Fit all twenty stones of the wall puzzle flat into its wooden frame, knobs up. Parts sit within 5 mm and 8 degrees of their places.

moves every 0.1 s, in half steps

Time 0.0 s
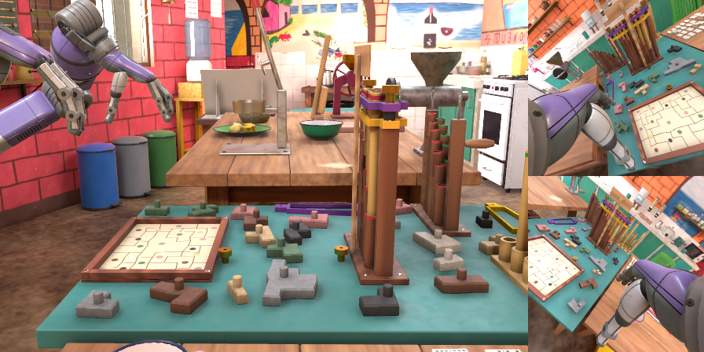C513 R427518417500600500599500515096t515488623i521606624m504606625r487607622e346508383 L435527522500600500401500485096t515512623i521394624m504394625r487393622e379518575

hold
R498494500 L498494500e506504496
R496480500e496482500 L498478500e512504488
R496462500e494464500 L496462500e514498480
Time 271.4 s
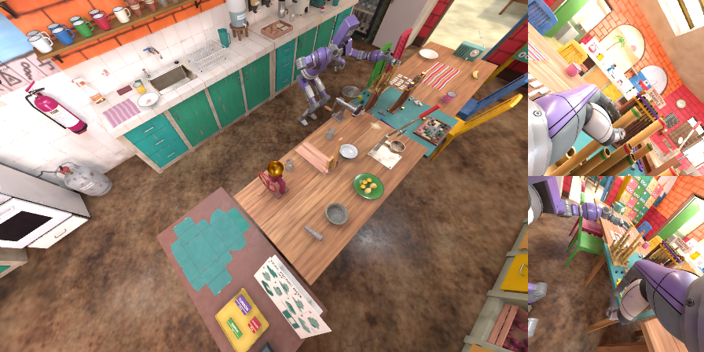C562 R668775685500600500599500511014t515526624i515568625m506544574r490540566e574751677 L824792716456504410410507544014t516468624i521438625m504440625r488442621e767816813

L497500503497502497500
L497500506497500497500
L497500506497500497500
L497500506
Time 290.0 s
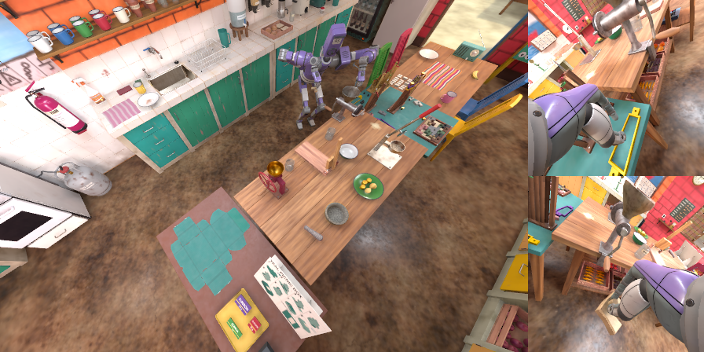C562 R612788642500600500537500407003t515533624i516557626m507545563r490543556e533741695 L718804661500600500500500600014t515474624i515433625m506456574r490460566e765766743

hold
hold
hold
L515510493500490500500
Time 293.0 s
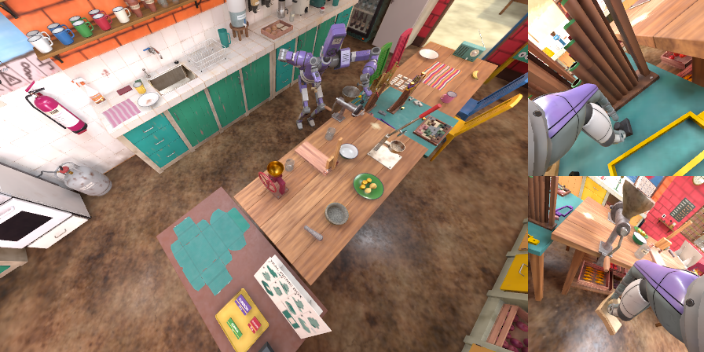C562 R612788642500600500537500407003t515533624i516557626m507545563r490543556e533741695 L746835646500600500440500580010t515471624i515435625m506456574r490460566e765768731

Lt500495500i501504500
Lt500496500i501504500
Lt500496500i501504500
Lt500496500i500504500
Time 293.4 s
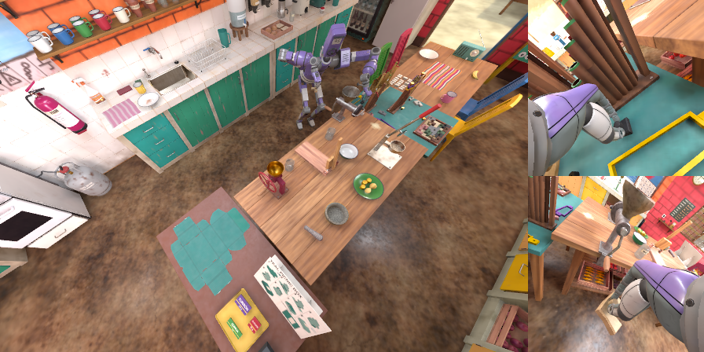C562 R612788642500600500537500407003t515533624i516557626m507545563r490543556e533741695 L746835646500600500440500580003t515466625i516439625m506456574r490460566e765768731

Lt499500500i500502500
Lt500496499i500504499r500500499
Lt501491497i501508497m500500497r500500497
Lt502487496i502512496
Li502511496m500500497r500500497
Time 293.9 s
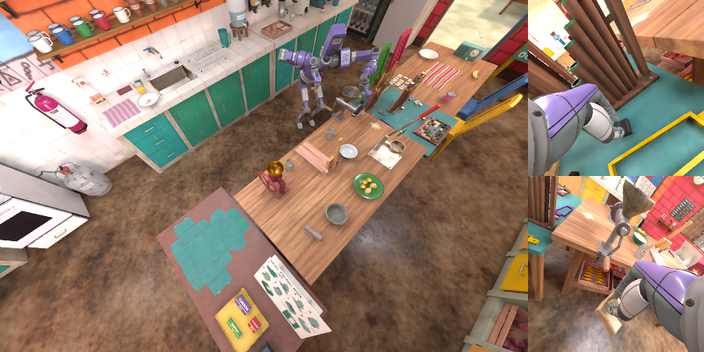C562 R612788642500600500537500407003t515533624i516557626m507545563r490543556e533741695 L746835646500600500440500580002t515465624i516441625m506456572r490460564e765768731

Lt501487496i502512496m500500497r500500497
Lm500500497
Lm500500497r500500497
L500494500m500500497r500499497
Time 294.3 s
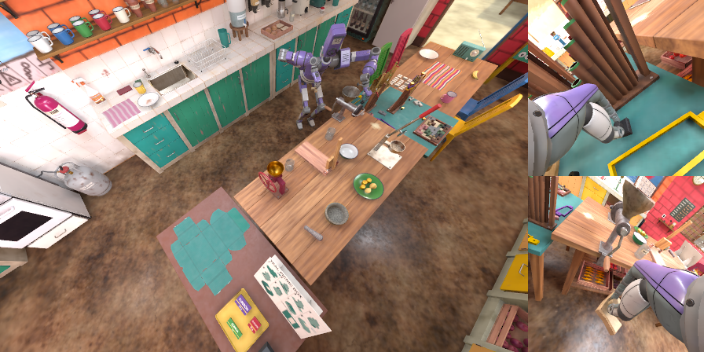C562 R612788642500600500537500407003t515533624i516557626m507545563r490543556e533741695 L746835646500600500440500580001t515465624i516441625m506456569r490460561e765768731

L500474500
L496448502m500500497r500499497e500492511
L479420505500506500500e499486513
L454402511500512500500m500500497r500499498e496476510
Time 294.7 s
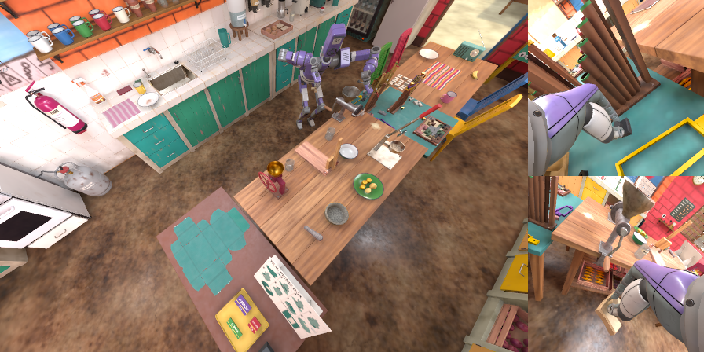C562 R612788642500600500537500407003t515533624i516557626m507545563r490543556e533741695 L745825646500600500441500581001t515465624i516441625m507456566r490458557e765766733

L425404517500520500500
L404418522500526500500
L393422522500530500500m500499498r500499499
L393426525503530500500
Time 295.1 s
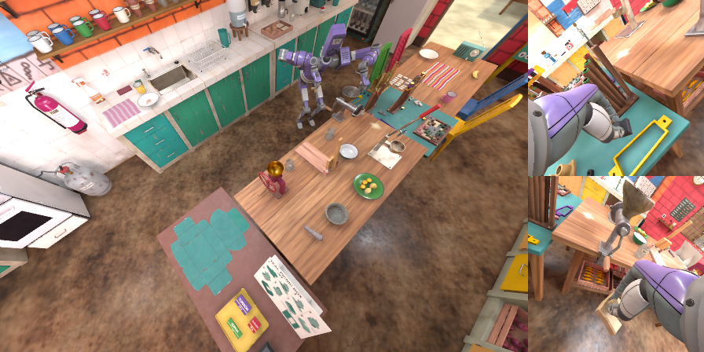C562 R612788642500600500537500407003t515533624i516557626m507545563r490543556e533741695 L726807650500600499456501590002t515465624i516441625m507456563r490458556e763758732

L400432524501528501500
L409440521501526501500
L430454516500520500500e481464482
L452468510500512500500
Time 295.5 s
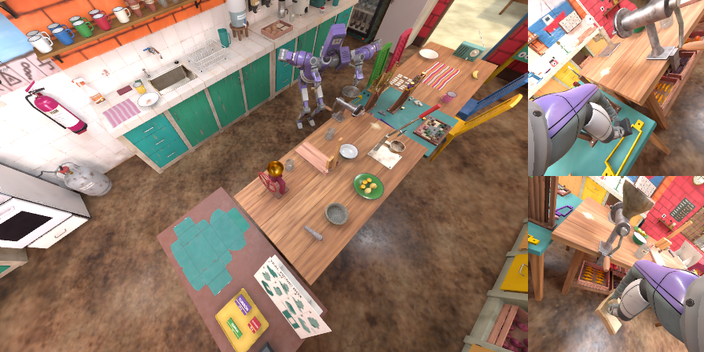C562 R612788642500600500537500407003t515533624i516557626m507545563r490543556e533741695 L709795654501600500472500596002t515465624i516441625m507455562r490457556e758747729

L476484505501506501500
hold
hold
hold
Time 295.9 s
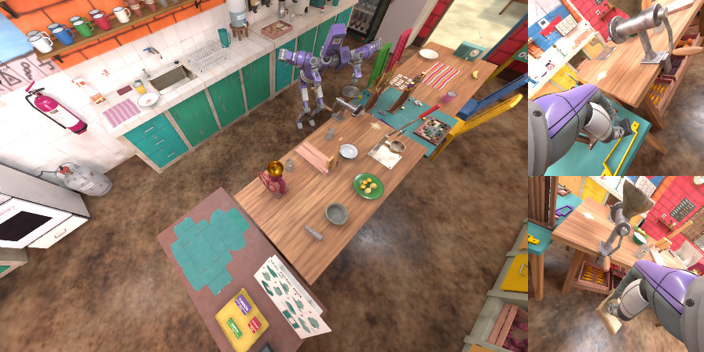C562 R612788642500600500537500407003t515533624i516557626m507545563r490543556e533741695 L704792655500600500476500597002t515465624i516441625m507455562r490457556e757745728

R500494500 L500494500499500501500e496490507
R499482501e502476510 L499482501e488460519
R500464503e505454515 L499464501e479430525
R500450503e507440518 L500450503e475416526
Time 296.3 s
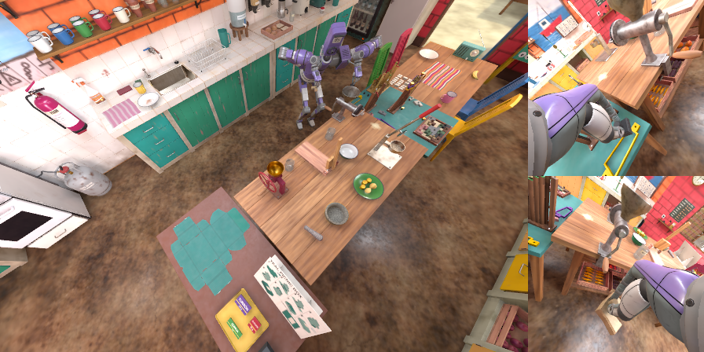C562 R612784642501600500537500407003t515533624i516557626m507545563r490543556e533736696 L704788655500600500476500597002t515465624i516441625m507455562r490457556e754738731

R499444501500500500500e507440515 L501444501e475418526
R500448500e506444514 L500450500e478426520
R501454499e506448511 L499454499e481434515
R500460500e504452507 L501460499e483442512
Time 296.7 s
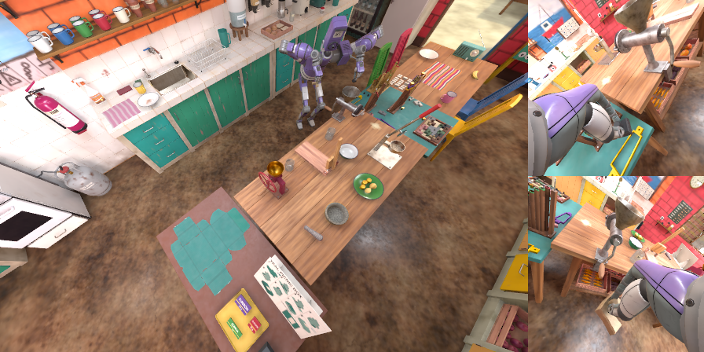C562 R612773643501600500537500407003t515533624i516557626m507545563r490543556e535724699 L704777655500600500476500597002t515465624i516441625m507455562r490457556e749722735

R500460500e504452507 L501458499e483440512
R501464499e506452506 L500462500e482440510
R500472497e506454503 L500472500e482442507
Le486462503
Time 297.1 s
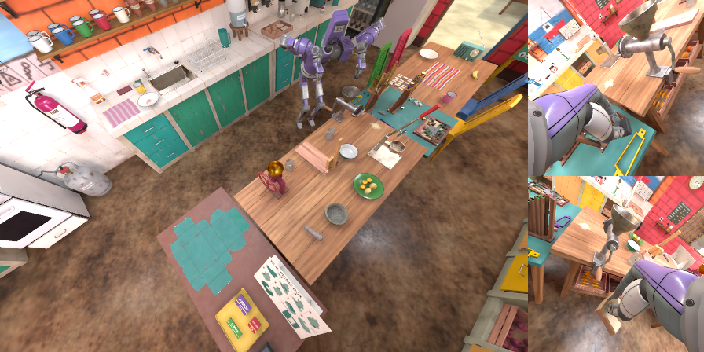C562 R612766642500600500537500407003t515533624i516557626m507545563r490543556e536714700 L704769655500600500476500597002t515465624i516441625m507455562r490457556e746709737

L500500500t503487496
L500502500
hold
hold
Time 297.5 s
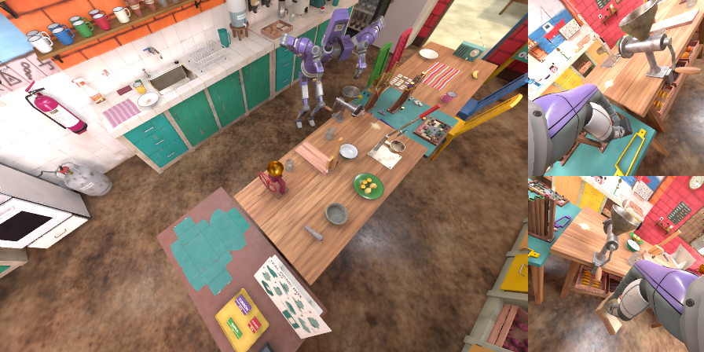C562 R612766642501600500537500407003t515533624i516557626m507545563r490543556e536713700 L704770655500600500476500597002t516465624i516441625m507455562r490457556e745707737

hold
B499498495
B496493485
B494487473
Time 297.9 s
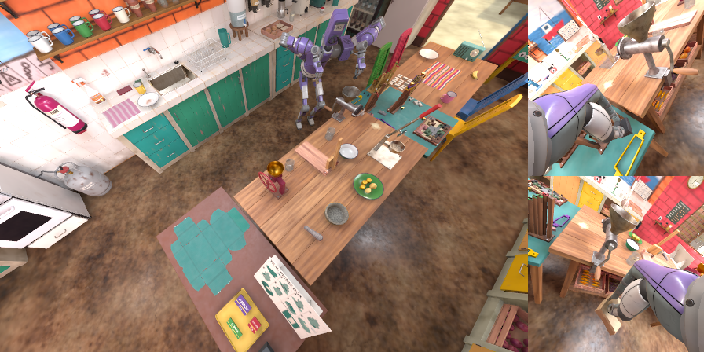C562 R611766642500600500536500407003t515533624i516557626m507545563r490543556e533713702 L703770654500600500477500597002t516465624i516441625m507455562r490457556e744707736

B491481462
B489476452
B486472443
B485470437
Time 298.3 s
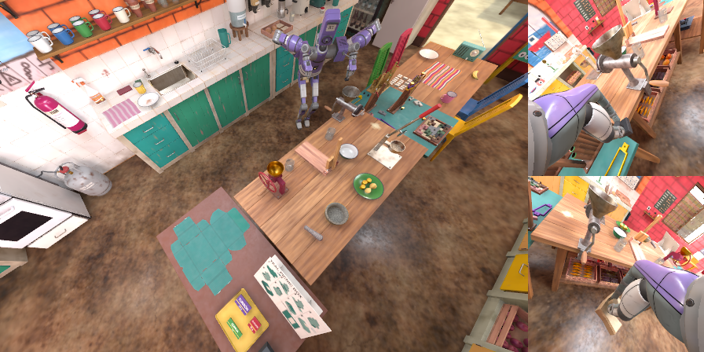C562 R588766648500600500525500403003t515533624i516557626m507545563r490543556e517713719 L681769649500600500489500599002t516465624i516441625m507455562r490457556e730707724

B483467431
Lt501488496 B482465427
B481464424
B481464424
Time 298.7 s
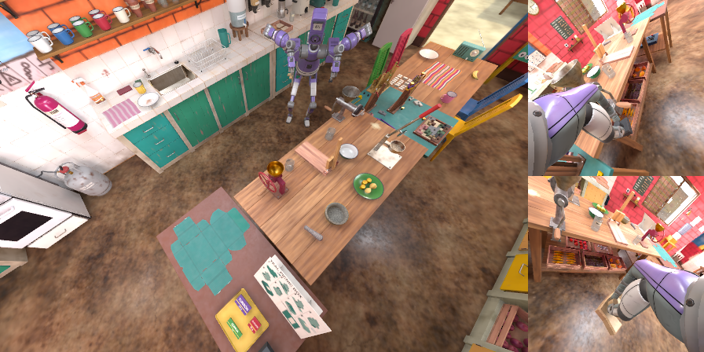C562 R548766667501600500502500400003t515533624i516557626m507545563r490543556e497713749 L638769646500600500512500599002t516465624i516441625m507455562r490457556e706707709

B481465426
B482466429
B484468433
B486471440
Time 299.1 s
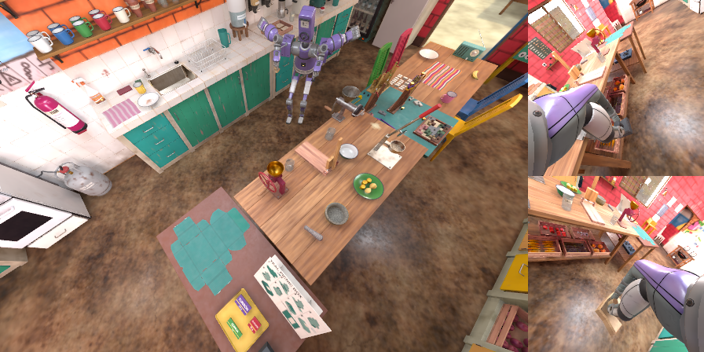C562 R516766693501600499481499402003t515533624i516557626m507545563r490543556e483713783 L600769653500600500533500595002t516465624i516441625m507455562r490457556e679707700

B488475448
B490479457
R504498498501500501500 B492484466
B494489476
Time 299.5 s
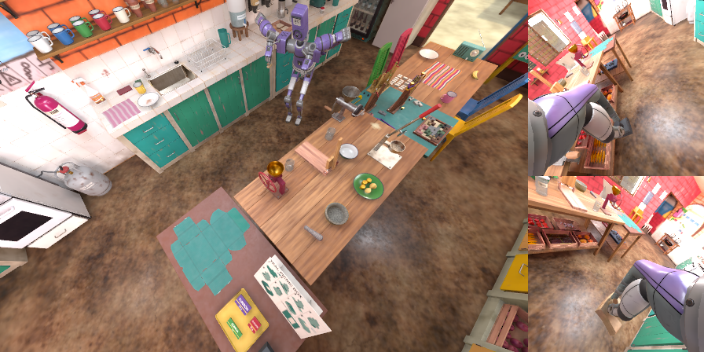C562 R500766710500600499469499405003t515533624i516557626m507545563r490543556e479713806 L578769660500600500544500590002t516465624i516441625m507455562r490457556e661707697

R501500499 B497494488
B501498496
B507499499
B513498497
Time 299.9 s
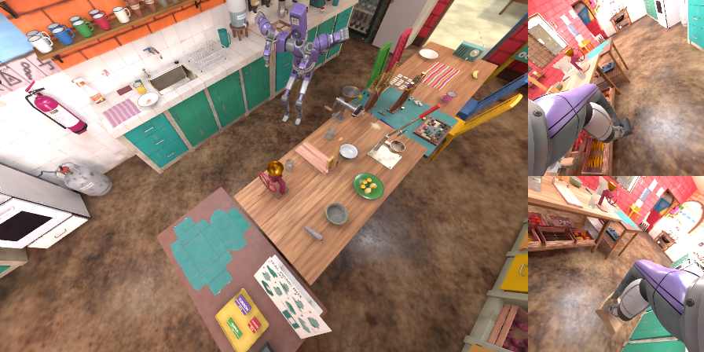C562 R496766715500600500465500406003t515533624i516557626m507545563r490543556e478713809 L572769662500600500547500588002t516465624i516441625m507455562r490457556e658707696

B520497495
B527496493
B532495492
B538494490
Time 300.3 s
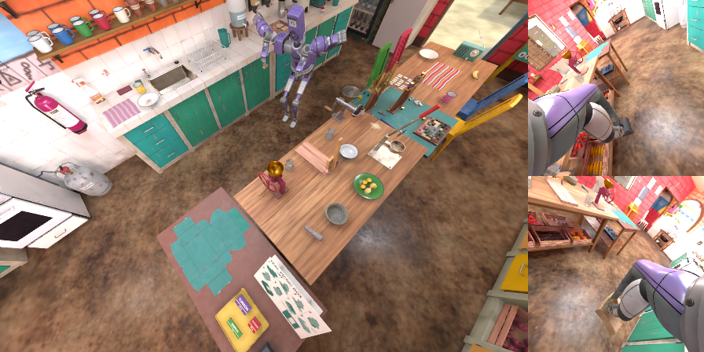C562 R488766708500600500464500407003t515533624i516557626m507545563r490543556e472713802 L564769654500600500549500587002t516465624i516441625m507455562r490457556e650707686

B544493488
B548492487
B553491486
L500500500 B558491485
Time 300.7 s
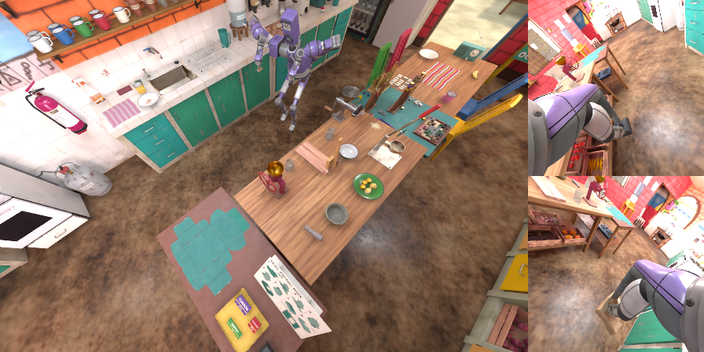C562 R475766697500600500461500408003t515533624i516557626m507545563r490543556e460713790 L549769641500600500552500586002t516465624i516441625m507455562r490457556e634707668

B562490484
B566489483
B569489482
Lt500488496 B570489481
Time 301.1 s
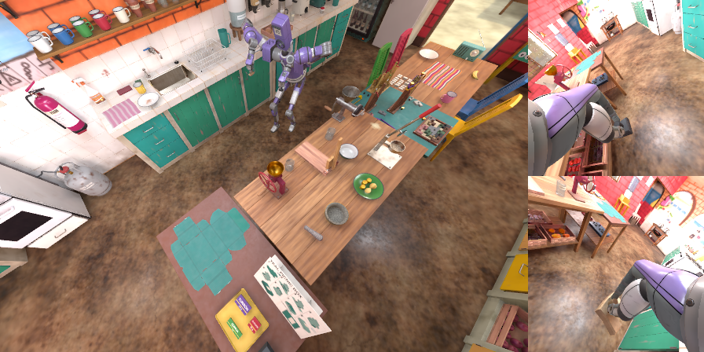C562 R451766679500600500456500410003t515533624i516557626m507545563r490543556e444713775 L522770619500600500556500583002t516465624i516441625m507455562r490457556e611707644

B573488480
B573488481
B575487480
B575487480
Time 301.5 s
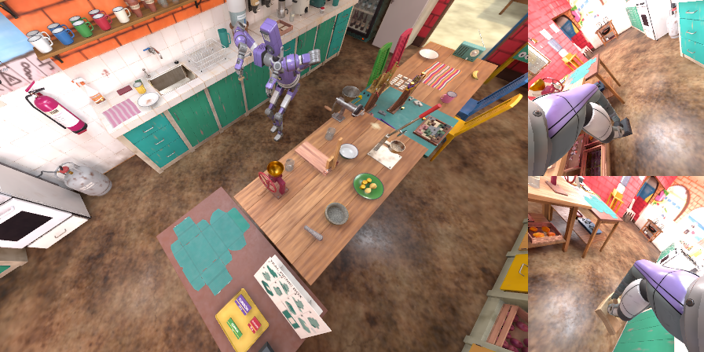C562 R427766662500600500451500413003t515533624i516557626m507545563r490543556e424713758 L494769598500600500561500579002t515465624i516441625m507455562r490457556e584707618

B574488480
B572489481
B570489482
B568489482
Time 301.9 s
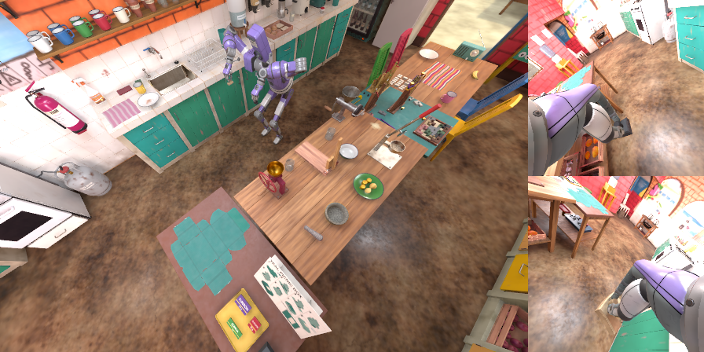C562 R404766649500600500446500416003t515533624i516557626m507545563r490543556e404713743 L467769581500600500565500576002t515465624i516441625m507455562r490457556e555707593

B565489483
B563490484
B558491485
B554491486
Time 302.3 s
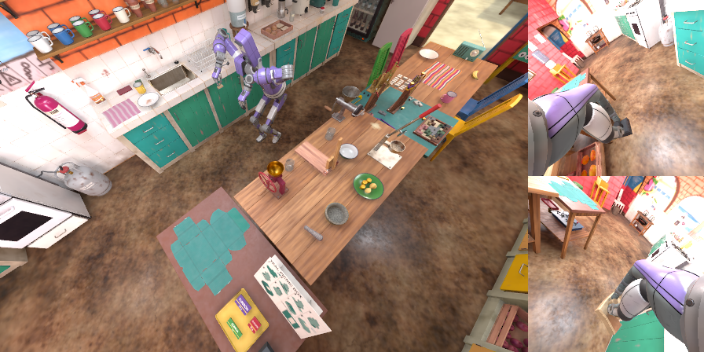C562 R378766635500600500442500419003t515533624i516557626m507545563r490543556e386713731 L437770564500600500569500573002t515465624i516441625m507455562r490457556e529707574

B548492487
B544493488
B538494490
B532495492
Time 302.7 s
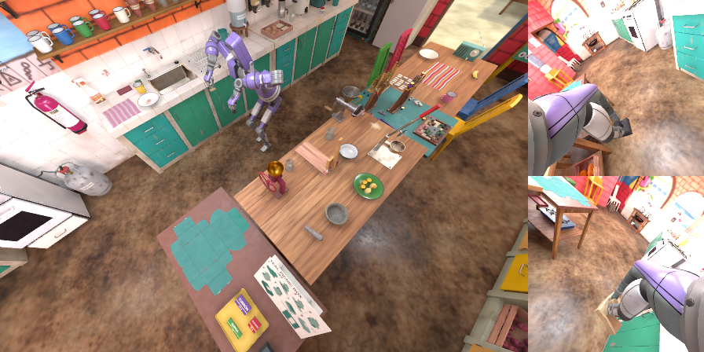C562 R361766627500600500439500421003t515533624i516557626m507545563r490543556e373713723 L418770554500600500571500570002t515465624i516441625m507455562r490457556e511707561

B526496493
B519497495
B513498497
hold
